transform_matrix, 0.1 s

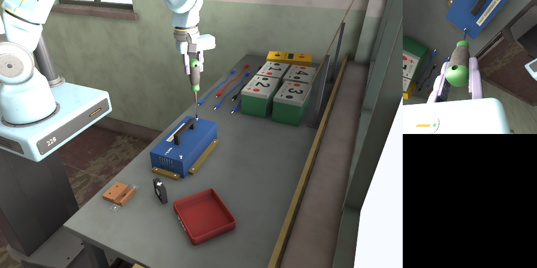R 490 238 235, 3 -3 -100, -64 -77 0, 29. Camera 916 -495 582, -39 73 -56, 89 45 -4
matrix: 0.769 -0.638 0.031 0.490 -0.637 -0.770 -0.027 0.238 0.042 0.001 -0.999 0.235; gripper: 0.029

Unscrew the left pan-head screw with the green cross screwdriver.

matrix: 0.641 -0.768 0.018 0.489 -0.767 -0.641 -0.030 0.242 0.034 0.006 -0.999 0.231; gripper: 0.020
